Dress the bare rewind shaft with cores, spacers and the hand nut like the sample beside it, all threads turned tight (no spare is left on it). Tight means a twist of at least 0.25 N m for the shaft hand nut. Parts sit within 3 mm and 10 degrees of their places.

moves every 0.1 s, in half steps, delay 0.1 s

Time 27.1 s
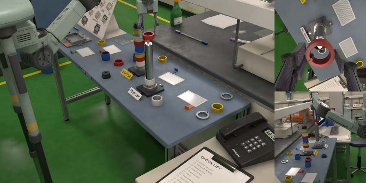C532 R503634585500600500599500514055e433605632

R500516504
R499532509500498500500
R498534507
R499528503
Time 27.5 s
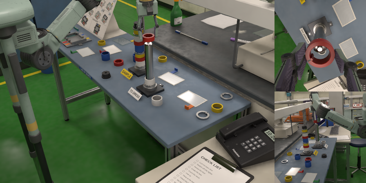C532 R502637586500600500599500514055e432606634

R500526500
R500530500503500501500
R502536499516500502500
R500542496529500504500
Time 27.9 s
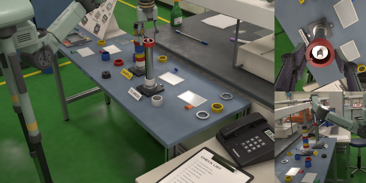C532 R502643586500600500599500515055e432609636

R500546496538500505500
R500546496545500506500
R502544495547500506500
R500546496550500507500
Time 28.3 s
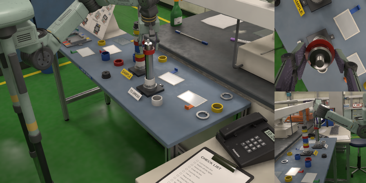C532 R502653585496596527599500515055e438606628

R500548496550500507500
R502550495545500506500
R501566497531500503500
R502582499515500501500
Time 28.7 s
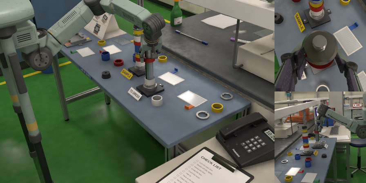C532 R503663584491580559599500515055e447607614

R500586500
R500578500
R500554500
R500534500500500500516
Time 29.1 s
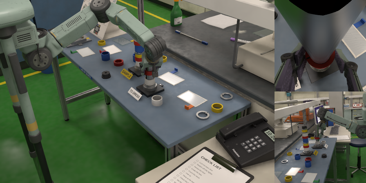C532 R503681584490575565599500515055e452615613

R500514500
hold
R500500500
hold
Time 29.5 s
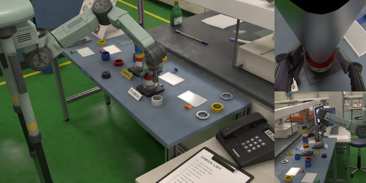C532 R503685584490575565599500515070e454617613

hold
hold
hold
R502484484494500500500
R506466470485500499500
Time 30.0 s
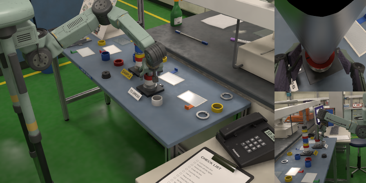C532 R503685584490576565599500515071e454617613

R506442459477502496500
R503422458471504496500
R499404475469506497500
R493388494467508498500
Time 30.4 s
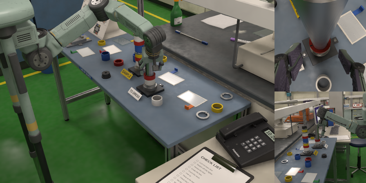C532 R504668575494588548599500512071e449610615

R490380508467510498500
R493384515467510498500
R498388529468512499500
R507400547470516501500
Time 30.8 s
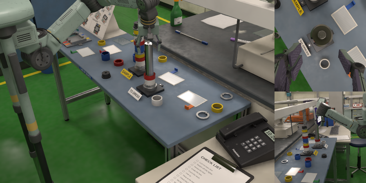C532 R502646577499596528600500505071e441604622

R523432577477520500500
R538470599483520500500
R546500611490520502500
R548518610494520502500
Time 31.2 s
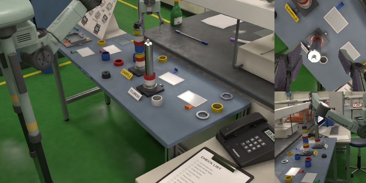C532 R508634595501599511600500491071e434604630

R546532609498520501500
R541542608500520500500
R534560607500518500500
R528574596500518500500
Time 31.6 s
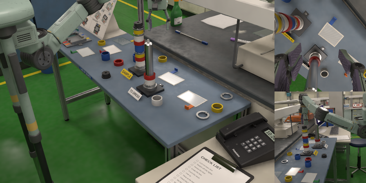C532 R517640618502600508597500476071e434611635

R518586587502516499500
R512594583504516499500
R508598578506514498500
R506596573504514499500
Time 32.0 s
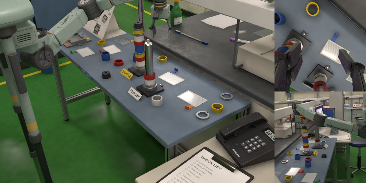C532 R520659636503600508593500464071e432621643

R507596574504514499500
R508594576503514497500
R506592573503514497500
R505588569504514499500
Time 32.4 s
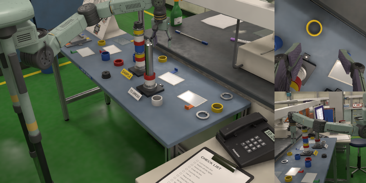C532 R521680652505599510589500455071e429631649

R505566552502510499500
R503544535502506499500
R502518516
hold
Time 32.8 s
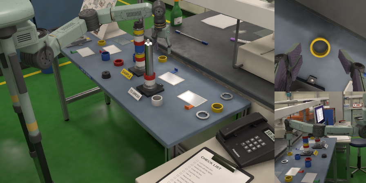C532 R522693663506599511586501449071e428639651

hold
hold
hold
R499524498
R501546497
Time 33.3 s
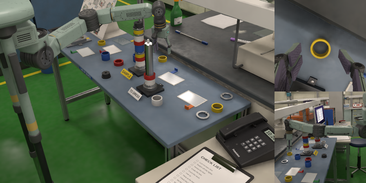C532 R522694662506599511586500449071e428640652

R501550497
R502534499
R500518500499500498500
hold
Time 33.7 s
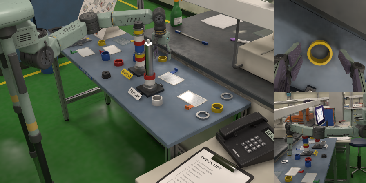C532 R522702662506599511586500449071e428644652

hold
R500498500500500500475
hold
R500500500
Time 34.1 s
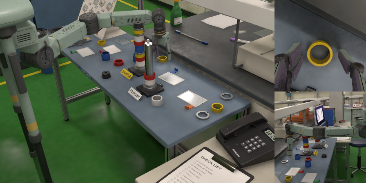C532 R522702662507599511586500449068e428644652

hold
hold
hold
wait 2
R499476498
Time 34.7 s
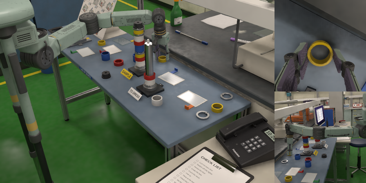C532 R522702662507599511586500449048e428644652

R499450492498500501500
R495426470495500504500
R489418444493500505500
R487414428491502505500
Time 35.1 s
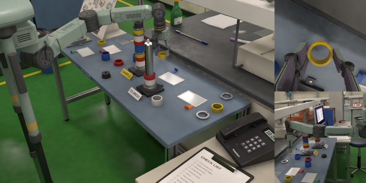C532 R522693659506599509586500449048e428639651

R487412420491502505500
R489414414493500505500
R489412410493500505500
R490414412
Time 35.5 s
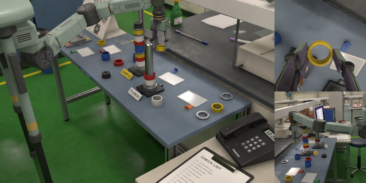C532 R519674643503600504586500448048e429630649

R493414413
R493416415499500503500
R493414413497500503500
R490416412
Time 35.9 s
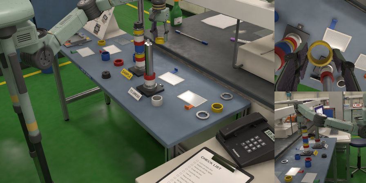C532 R518655624501600502586500448048e433620642

R485420409498502501500
R473430406498502501500
R460446406
R449464412498500501500
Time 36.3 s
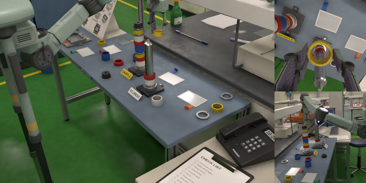C532 R513637601500600501585500448048e436610633

R448482426
R459494449
R473500469
R485500484
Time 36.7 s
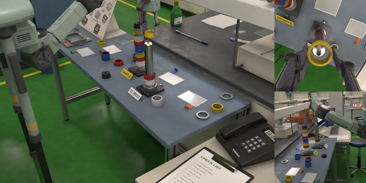C532 R504633588501600501585500448048e434607633

R490500491
hold
hold
hold
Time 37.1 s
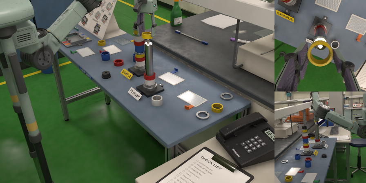C532 R501633585500600500585500448048e433607633

R503514501507500495500
R503528503514500491500
R501532504514500492500
R501530502511502494500
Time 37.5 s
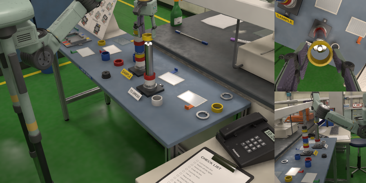C532 R502636585504600505585500448048e433607634

R501528502
R501530502502500499500
R500536500507498495500
R499544496515500490500
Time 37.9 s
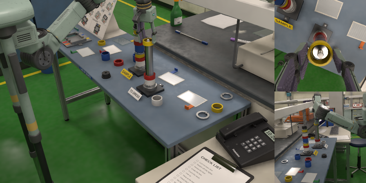C532 R502642586506599510585500447048e432608635

R499550496528500483500
R499554496538500477500e503490490
R496556495541500474500e517506489
R496558495541500474500e524512484
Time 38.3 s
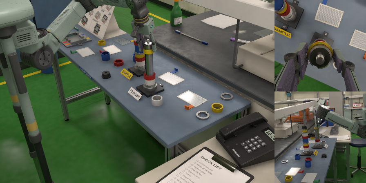C532 R502653585517594529585500447048e432607635

R499562496538500475500e525504476
R499568496531500480500e526502473
R499572496517500489497e526516484
R499576498
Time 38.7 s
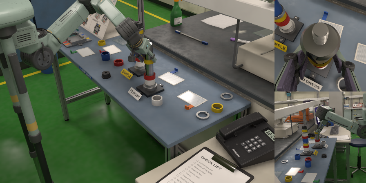C532 R501666584533577554585500447048e437609630

R500558500500500500500
R500534500500500500523
R500514500
R500506500
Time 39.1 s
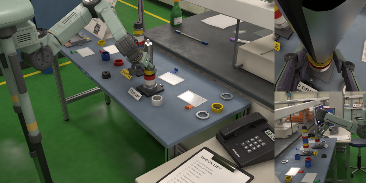C532 R501679584535575556585500447049e441614630

hold
hold
hold
hold
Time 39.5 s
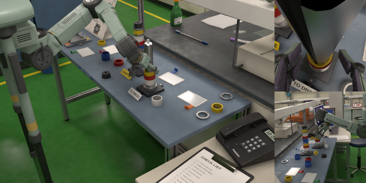C532 R501680584535575556585500447071e442614630

hold
R491484488493500505500
R482468475486500508500
R469454465477500513500
R456452463467500521500
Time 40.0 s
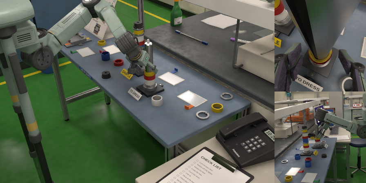C532 R499676582532579552585500447071e440613630

R444464483457498527500
R440488512454496530500
R436508550457494527500
R436522580464494522500
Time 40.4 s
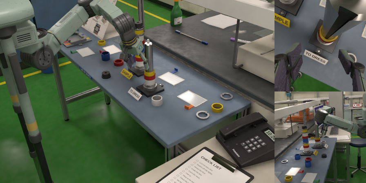C532 R487669579514596523586500449071e429620645

R443528597477492513500e391530580
R452532604490492508500e391516563
R456534609496492506500e395528555
R459532606495492504500e401536544
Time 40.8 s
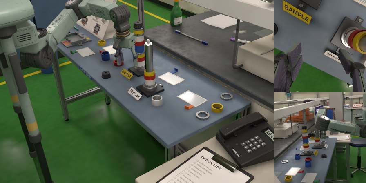C532 R476674597506599510588500453071e411625657

R460532607497492503500e401540538
R460532609497492503500e404542530
R471532609497494503500e415534519
R483530613499494503500e428528513
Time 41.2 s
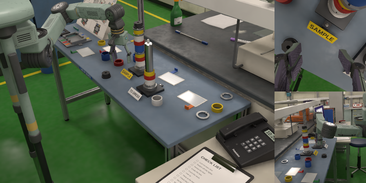C532 R467681620503600506591500458071e390634665

R503524610498494501500e460528507
R524520613500494500500e484520504
R544518610
R556514603503496501500
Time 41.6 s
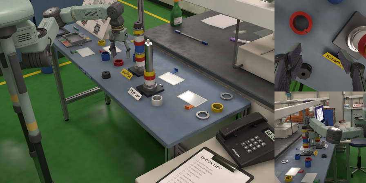C532 R468687648502600504593500463071e380640667

R564510602
R566510599504498499500
R568510600503498497500
R567510598
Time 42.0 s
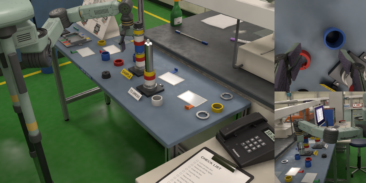C532 R481690670501600504593500464071e392641666

R566510595504498499500
R561510588
R550508569504498499500
R535504547
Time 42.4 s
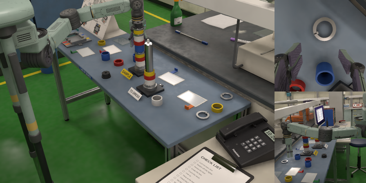C532 R493692690501600505594500466071e407642662

R519500521
R508498505
hold
R502500499
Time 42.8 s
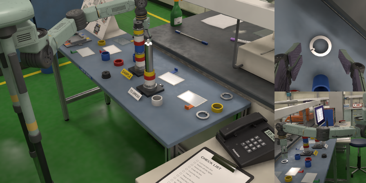C532 R496692694502600505594500466071e410641661

R502504499
R502516499
R502530499
R502542499
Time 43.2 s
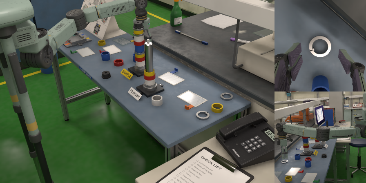C532 R496694694502600506594500466071e410642661

R500546500
R499538498
R500524500
R500510500
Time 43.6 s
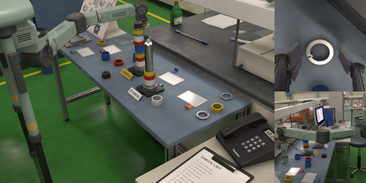C532 R496703694502600506594500466071e409647662

R502504499
hold
R500500500500500500482
hold
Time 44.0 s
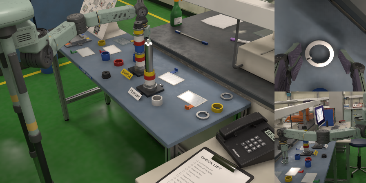C532 R496704694502600506594500466071e409647662

hold
hold
hold
hold
